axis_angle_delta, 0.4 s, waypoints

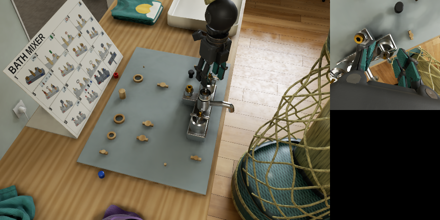R 496 -166 117, 0 -1 -100, -97 -23 0, 55. Camera 845 462 797, -18 -60 -78, -96 29 0

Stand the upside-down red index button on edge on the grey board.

position: 0.5 -0.3 3.0; rotation: 0.45 0.23 0.86 0.6; gripper: 3.2
